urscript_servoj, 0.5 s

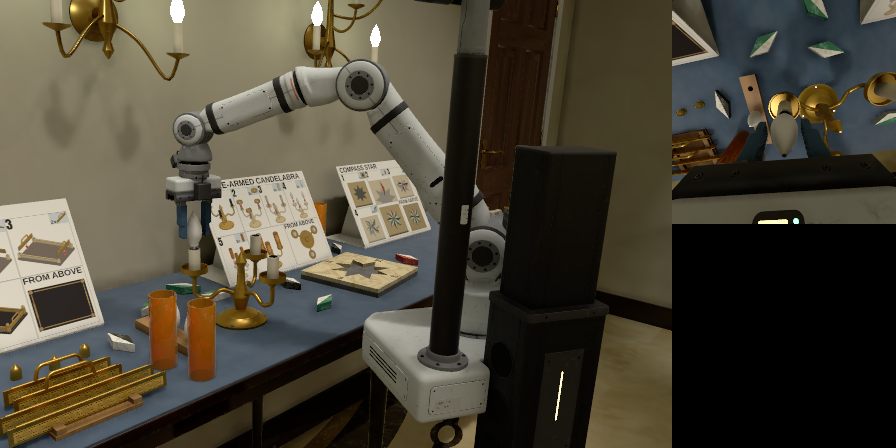R joints -59 34 78 0 67 -144, 374 530 999, 1 1 -100, 40 -92 0, 44. Torso joints 449. Base. Camera -933 681 1333, 91 -34 -23, -34 -94 4
servoj([-1.0365, 0.5999, 1.3607, -0.0018, 1.1728, -2.5192])
rq_move(152)
set_torso([0.449])
set_base([0.000, 0.000, 0.0000])

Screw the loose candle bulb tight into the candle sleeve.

servoj([-1.0380, 0.6013, 1.3598, -0.0034, 1.1715, -2.8082])
rq_move(189)
set_base([0.000, 0.000, 0.0002])
